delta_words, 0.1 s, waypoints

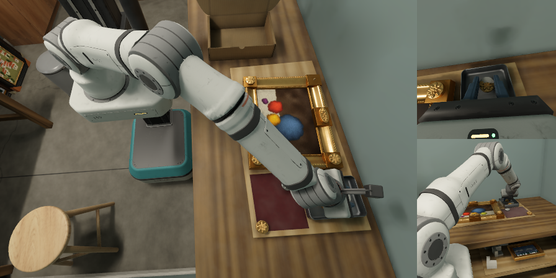R 349 580 60, 71 70 -1, -1 0 -100, 32. Base. Camera 617, -5 92 38, 100 6 0

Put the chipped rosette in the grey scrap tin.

R down 8 open 10 B499500500
